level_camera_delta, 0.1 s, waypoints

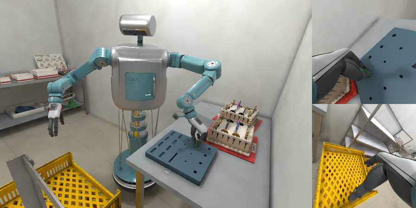R -508 471 726, 0 100 0, 19 0 -98, 96, tips 15 -12 123, 21 106 124, 4 106 125. L 238 477 657, 0 100 0, -81 0 58, 0, tips 15 -37 125, 16 -55 126, 6 -43 74. Base. Camera 506, 2 38 92, 100 -5 0

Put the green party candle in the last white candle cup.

R500500500 L500489500t501490496i502510496m500500497 B500500500
